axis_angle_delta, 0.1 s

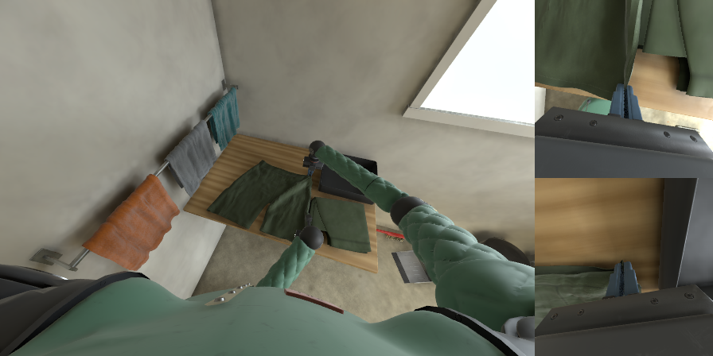R 868 -190 824, 0 0 -100, -13 -99 0, 4. L 449 -150 822, 30 -7 -95, -21 -98 0, 3. Base. Head 6 52. Camera 137 3 1686, 61 6 -79, 10 -100 0

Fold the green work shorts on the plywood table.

right position: 0.0 0.1 0.2; rotation: 0.12 0.12 -0.98 0.5; gripper: 0.0
left position: -0.2 0.1 0.5; rotation: 0.16 -0.65 -0.75 0.7; gripper: 0.6
base: 0.0 0.0 0.0
